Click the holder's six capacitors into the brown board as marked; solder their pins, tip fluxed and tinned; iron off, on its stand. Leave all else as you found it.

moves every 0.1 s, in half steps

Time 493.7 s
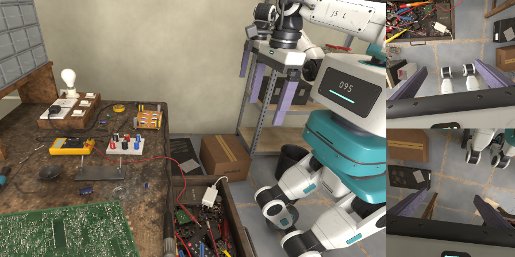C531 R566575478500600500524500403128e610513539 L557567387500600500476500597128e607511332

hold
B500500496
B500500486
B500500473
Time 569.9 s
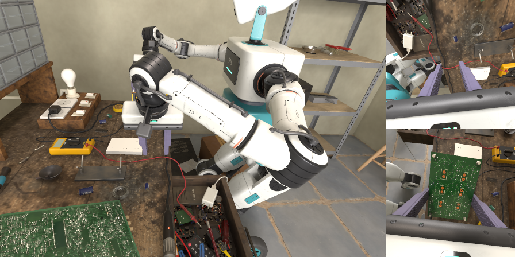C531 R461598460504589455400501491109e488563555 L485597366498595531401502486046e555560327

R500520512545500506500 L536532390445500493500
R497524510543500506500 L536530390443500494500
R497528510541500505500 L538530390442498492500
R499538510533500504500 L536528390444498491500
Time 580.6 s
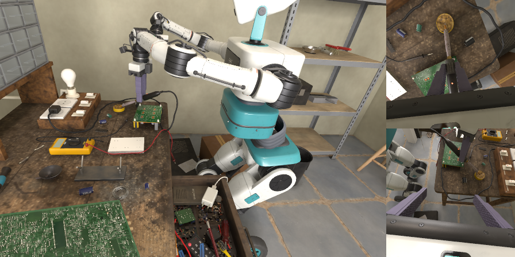C531 R455584527505579439400500491125e518558589 L450606473497600501521500598024e495543411

hold
hold
hold
hold
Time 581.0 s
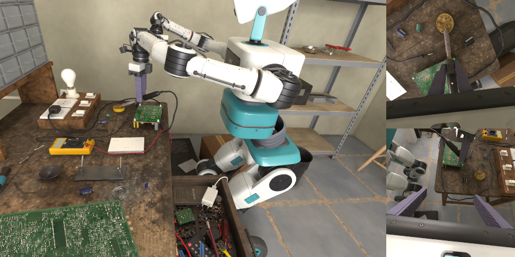C531 R455584527505579439400500491125e518558589 L450606473497600501521500598024e495543411

hold
hold
hold
L500500500500500498500
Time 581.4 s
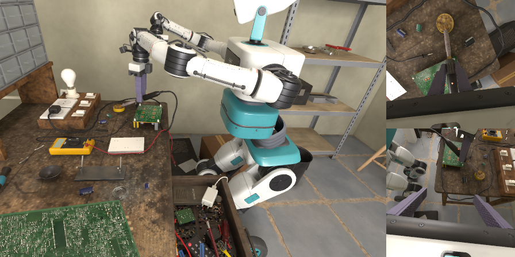C531 R455584527505579439400500491125e518558589 L450606473497600501521500598024e495543411

L500494500
L502474498
L503450490500498500500
L506428473500496498500
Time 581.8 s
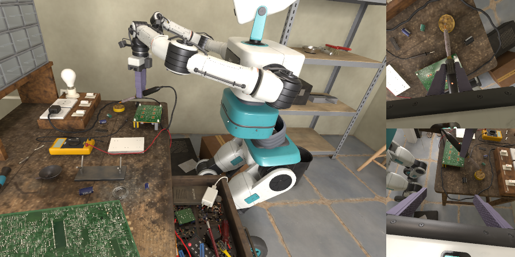C531 R455584527505579439400500491125e518558589 L450598472498600501520500598024e495540411

L514426452499494496500e507458461
L522452424501490492500e505470429
L525478404501486490500e506488406
L528488395500486488500
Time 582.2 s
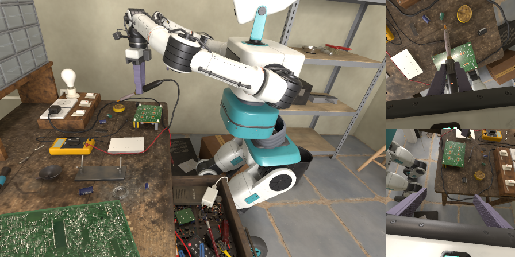C531 R455584527505579439400500491125e518558589 L455589454503600501512499599024e497534396

L528490395500486488500
L529492397500486488500
L528494395500484488500e525502418
L528492395500486486500e530500423
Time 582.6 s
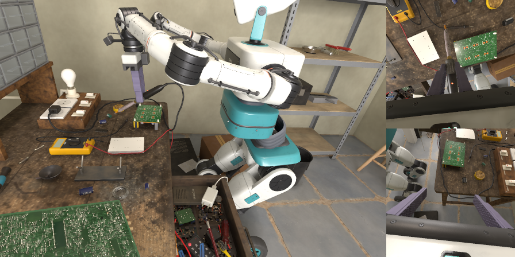C531 R455584527505579439400500491125e518558589 L461587430511599503501497600024e501535375

L529490397498486488500e539486428
L529492397498486488500e543486432
L527490398500486488500e544490438
L527490398500486488500e543486446
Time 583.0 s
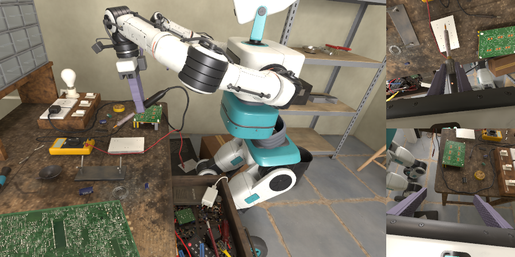C531 R455584527505579439400500491125e518558589 L466585410518598504491497600024e510533360

L529490397500486488500e548484449
L529490399501486490500e548484453
L527490398499486490500e545488460
L527490398498486488500e542486468
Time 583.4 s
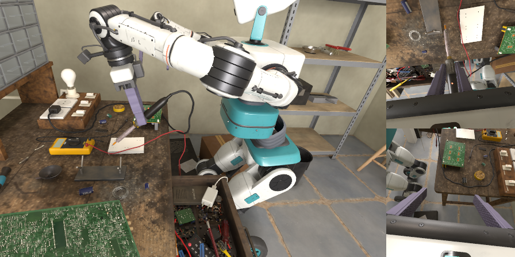C531 R455584527505579439400500491125e518558589 L472583384526596508479498598024e521530348

L527490398500486488500e541484474
L527492398501486490500e535494475
L524508408499488490500e527506478
L517540433499492492500
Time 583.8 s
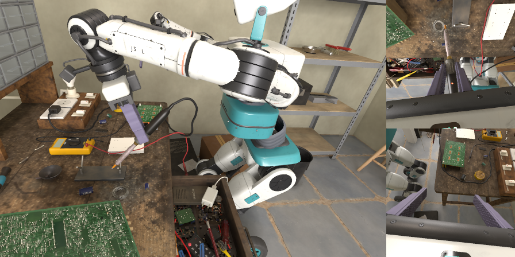C531 R455584527505579439400500491125e518558589 L478584363532594511469499595024e529529342

L511562460499496496500
L506566481
L503552492
L500530498
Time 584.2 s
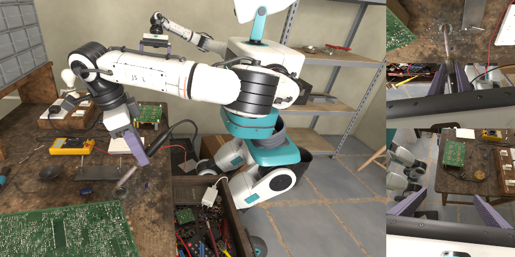C531 R455584527505579439400500491125e518558589 L479597359533594511468500595024e531535339

L500514500
hold
L500502500
L500502500500500498500
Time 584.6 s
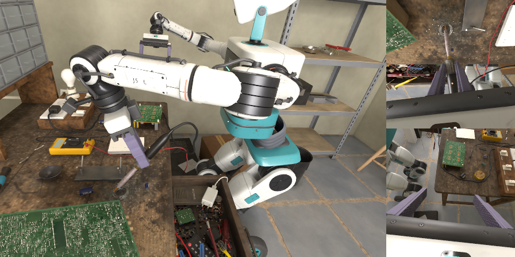C531 R455584527505579439400500491125e518558589 L479598359532594511468500595024e531536339

hold
hold
L500502500
hold
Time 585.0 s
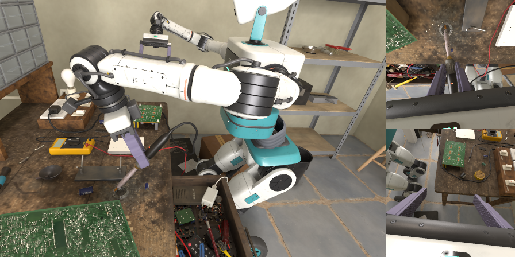C531 R455584527505579439400500491125e518558589 L479598359532594511468500595024e531536339

hold
hold
hold
hold
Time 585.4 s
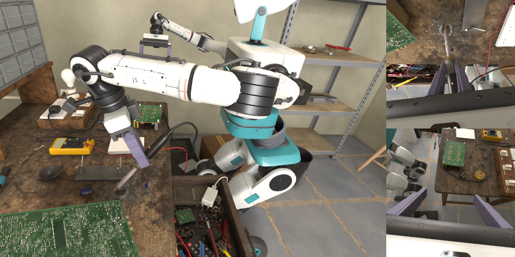C531 R455584527505579439400500491125e518558589 L479598359532594511468500595024e531536339

hold
hold
hold
hold
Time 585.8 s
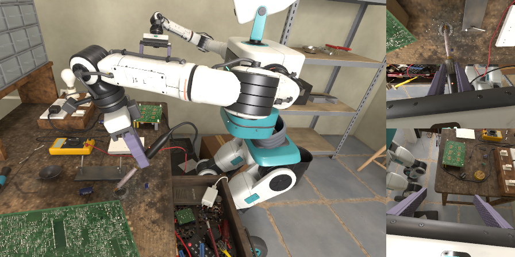C531 R455584527505579439400500491125e518558589 L479598359532594511468500595024e531536339

hold
hold
hold
L500482502
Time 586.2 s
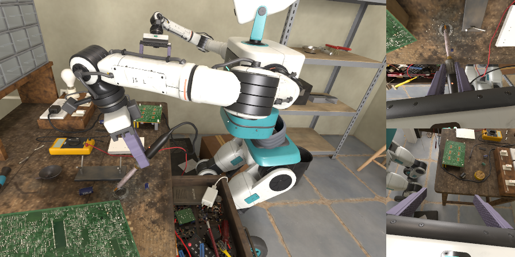C531 R455584527505579439400500491125e518558589 L479597359532594511468500595024e531536339

L501460506
L500432514e496470513
L500418528e492462519
L498438559e487468522
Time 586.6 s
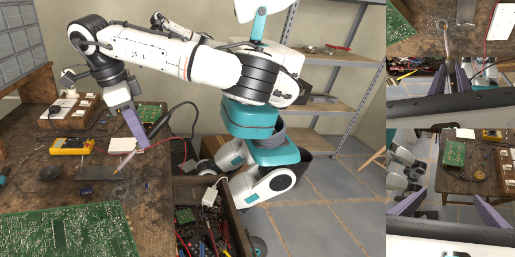C531 R455584527505579439400500491125e518558589 L478583364532594511467500595024e530530341

L495470585e479476525
L495490600
L497498601
L497500601
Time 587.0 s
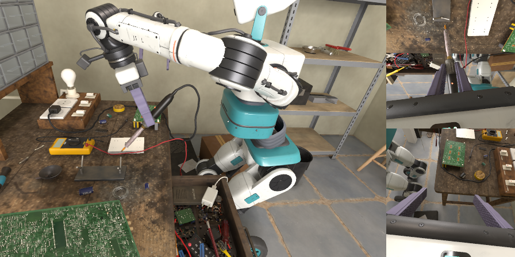C531 R455584527505579439400500491125e518558589 L478581386533594510468501595024e525526347

L495500602
L495500602e467484541
L495500602e468482547
L497498601
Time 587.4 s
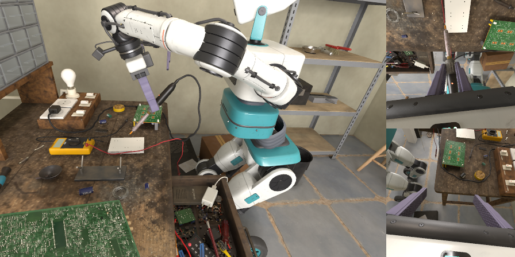C531 R455584527505579439400500491125e518558589 L477581409533594510468501595024e517523357

L495498602
L495500602
L495500602e468490563
L495500602e471488567
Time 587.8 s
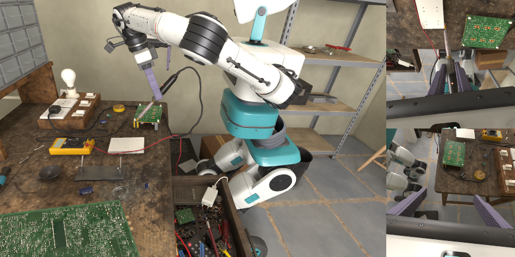C531 R455584527505579439400500491125e518558589 L477581431533594510468501595024e509521370

L495498600e471494570
L495500600e474498574
L495500602
L497500601
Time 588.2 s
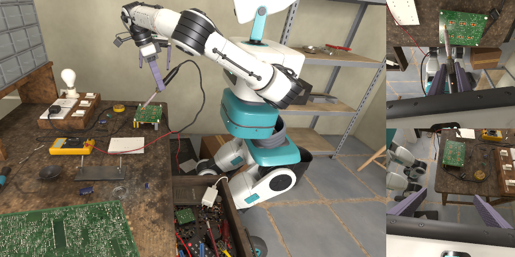C531 R455584527505579439400500491125e518558589 L476581454533594511468501595024e503520388

L497502599
L495506600e490508588
L496514591e493512586
L498526563
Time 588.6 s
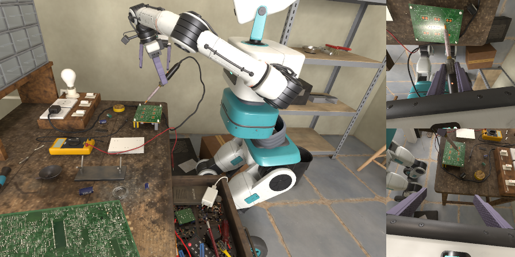C531 R455584527505579439400500491125e518558589 L476583475533594510468501595024e501523407

L498532533
L497520510
hold
hold
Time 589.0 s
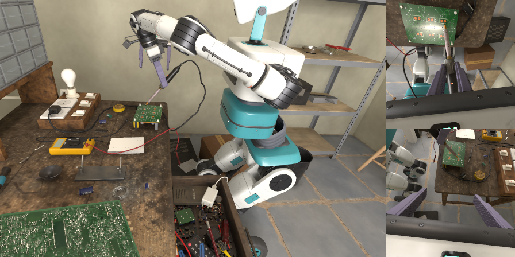C531 R455584527505579439400500491125e518558589 L475587477533594511468500595024e500526411

hold
hold
hold
L498510500
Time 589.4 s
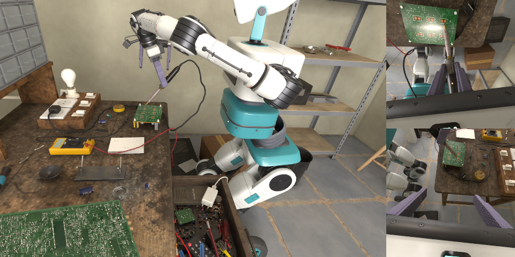C531 R455584527505579439400500491125e518558589 L475587477533594511468500595024e500526411

L498518500
L500518500
L500510500
L500504500
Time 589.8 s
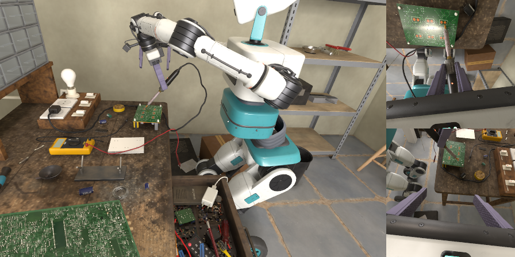C531 R455584527505579439400500491125e518558589 L475590477533594511468500595024e499527410

hold
hold
hold
hold
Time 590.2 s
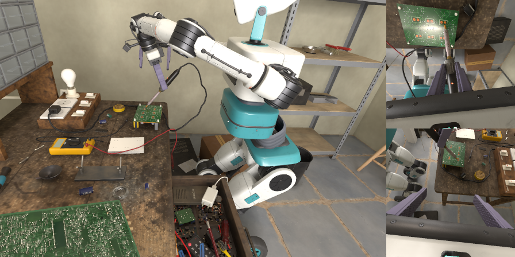C531 R455584527505579439400500491125e518558589 L475590477533594511468500595024e499527410

hold
hold
hold
hold
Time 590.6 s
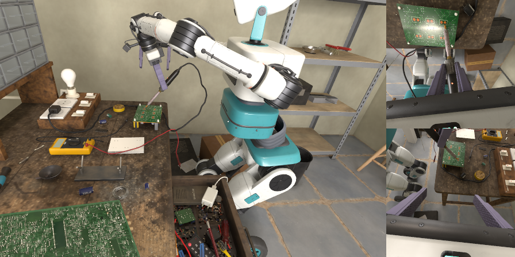C531 R455584527505579439400500491125e518558589 L475590477533594511468500595024e499527410

hold
hold
hold
hold
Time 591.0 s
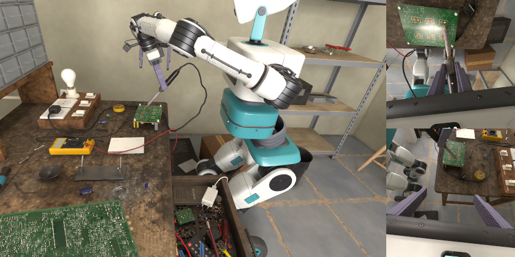C531 R455584527505579439400500491125e518558589 L475590477533594511468500595024e499527410

L500490500
L500482500
L501486492
L504496483
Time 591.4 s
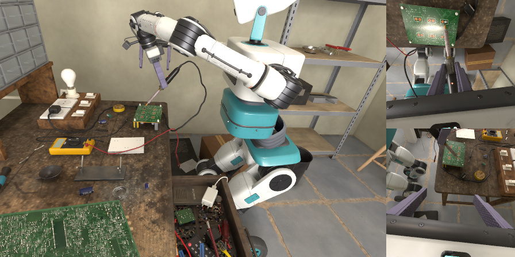C531 R455584527505579439400500491125e518558589 L475588476533594511468500595024e499526410

L502504488
L499510496
L500514500
L500510500
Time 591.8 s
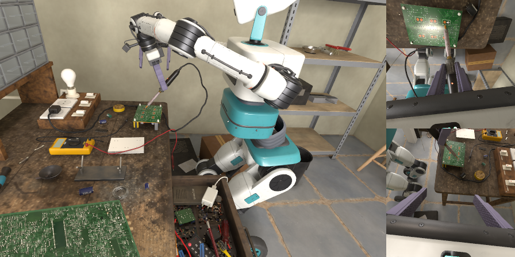C531 R455584527505579439400500491125e518558589 L476590475533594511468500595024e499527408

hold
L498502500
hold
L500502500
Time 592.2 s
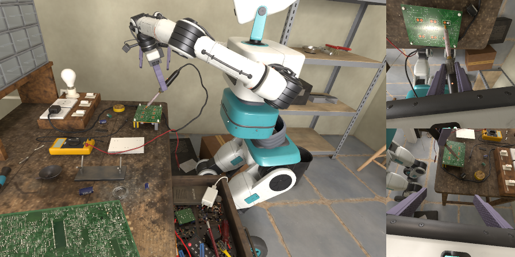C531 R455584527505579439400500491125e518558589 L475590475533594511468500595024e499527408

hold
hold
hold
hold
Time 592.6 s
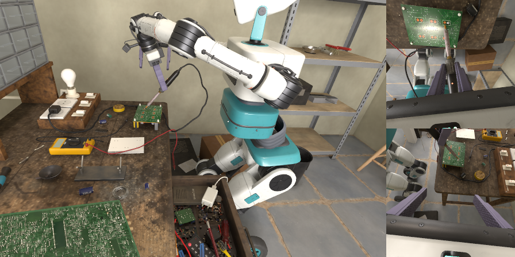C531 R455584527505579439400500491125e518558589 L475590475532594511468500595024e499527407

hold
hold
hold
hold
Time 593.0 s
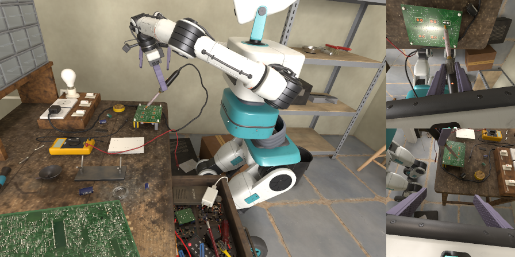C531 R455584527505579439400500491125e518558589 L475590475532594511468500595024e499527407

hold
L500490500e504490503
L500480498
L502480488
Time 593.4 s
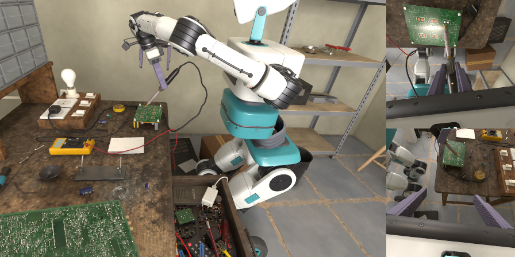C531 R455584527505579439400500491125e518558589 L475588474533594511468500595024e500526408

L503486475
L504496469
L504506471
L502514482
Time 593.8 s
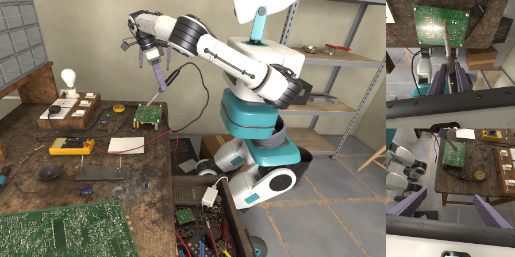C531 R455584527505579439400500491125e518558589 L476588468533594511468500595024e500524401

L501516494
L500512500
L500508500
hold
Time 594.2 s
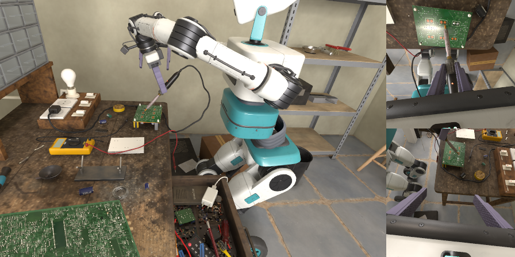C531 R455584527505579439400500491125e518558589 L476590468533594511468500595024e499526400

L500502500
hold
hold
hold
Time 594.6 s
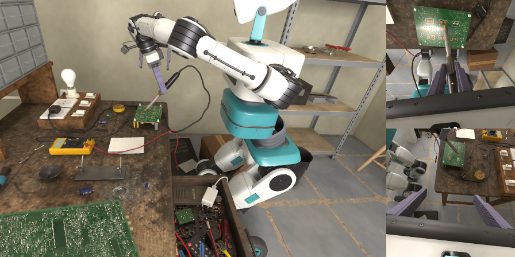C531 R455584527505579439400500491125e518558589 L476590468533594511468500595024e499526400

hold
hold
hold
hold
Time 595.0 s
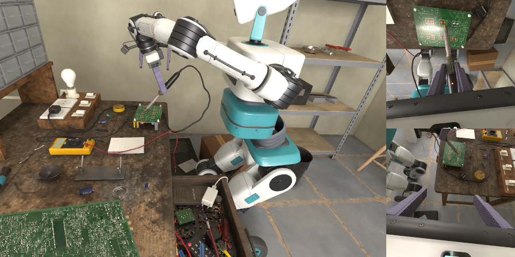C531 R455584527505579439400500491125e518558589 L476590468532594511468500595024e499526400

hold
hold
hold
L500498500
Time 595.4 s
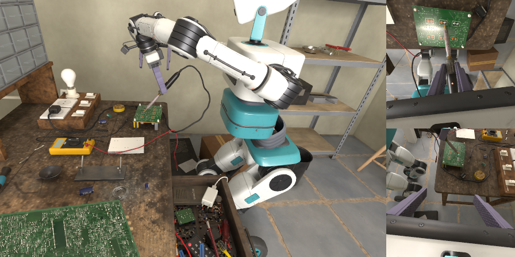C531 R455584527505579439400500491125e518558589 L476590468533594511468500595024e499526400

L499482496
L500462486
L502454457e514472466
L504460425e518472441
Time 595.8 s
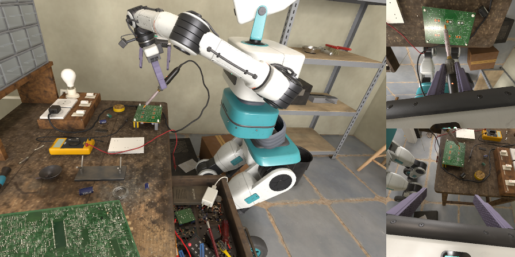C531 R455584527505579439400500491125e518558589 L476584463532594511468500595024e501522397

L503476405e520484423
L505492398e521494418
L504498397
L504500395
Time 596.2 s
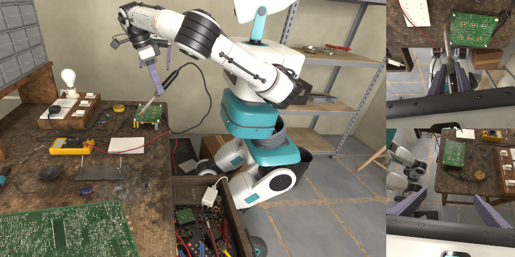C531 R455584527505579439400500491125e518558589 L477581438532594512468499595024e506520378

L504500397
L504500397e534504435
L504498397e536502441
L504498397e535508443
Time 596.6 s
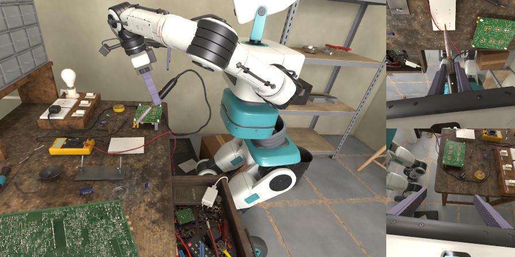C531 R455584527505579439400500491125e518558589 L477581415533594512468499595024e513522362

L504500397e535512447
L504500395e534512453
L502498397e535512457
L502498397e531512462
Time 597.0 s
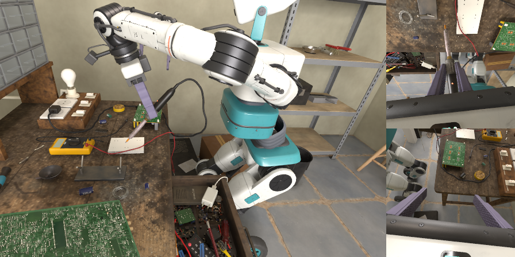C531 R455584527505579439400500491125e518558589 L478581394533594512468499595024e521525351

L504500397e530512466
L504502397e528514470
L504504397e525514474
L503512403e519514479
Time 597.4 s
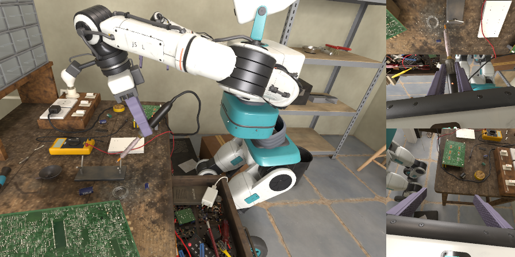C531 R455584527505579439400500491125e518558589 L478581368533594512468499595024e528528343

L502538427e514520482
L502564455e508524485
L501566480
L501554492
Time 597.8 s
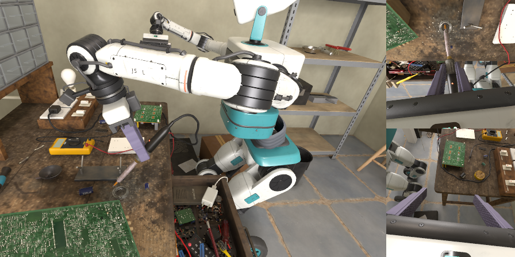C531 R455584527505579439400500491125e518558589 L479594360533594511468500595024e531533340

L500534498
L498518500
hold
hold
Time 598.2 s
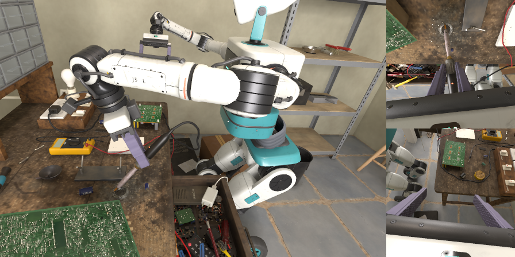C531 R455584527505579439400500491125e518558589 L479598359533594511468500595024e531535339

hold
hold
hold
hold
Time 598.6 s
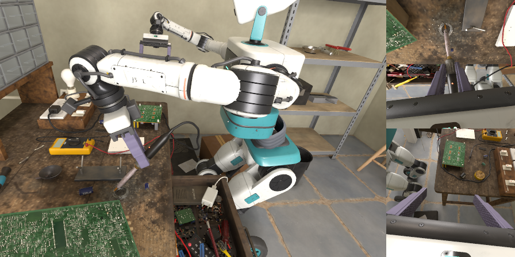C531 R455584527505579439400500491125e518558589 L479598359533594511468500595024e531535339

hold
hold
hold
L500482502
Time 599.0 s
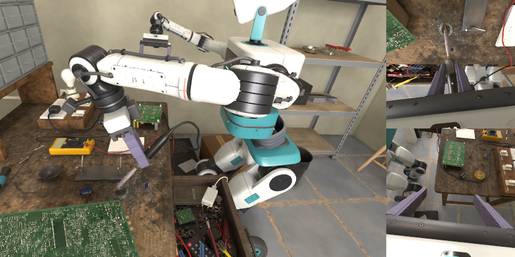C531 R455584527505579439400500491125e518558589 L479598359533594511468500595024e531535339

L501460506
L500434514
L500420528
L498438557e485468522
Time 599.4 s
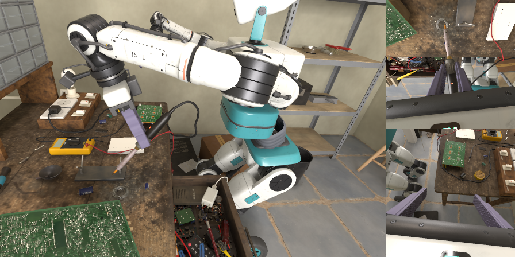C531 R455584527505579439400500491125e518558589 L478583365532594511468500595024e530531341

L497470583e479474525
L497490597e475484526
L497496601502500498500e471488528
L497500601e470488532
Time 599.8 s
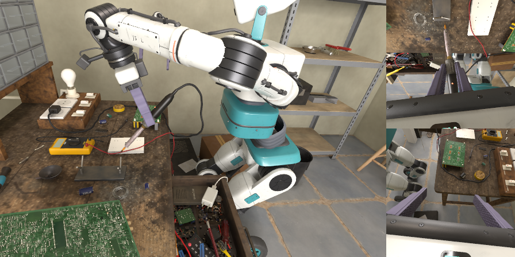C531 R455584527505579439400500491125e518558589 L478581386533594510468501595024e524526347

L495500602e470490534
L495500602e469488538
L497500601e467488543
L497500601e468488547
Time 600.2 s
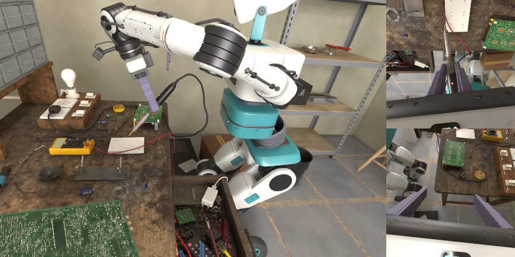C531 R455584527505579439400500491125e518558589 L478581409533594511468501595024e517523357

L495500600
L495498600
L495498602
L495500602e471490567
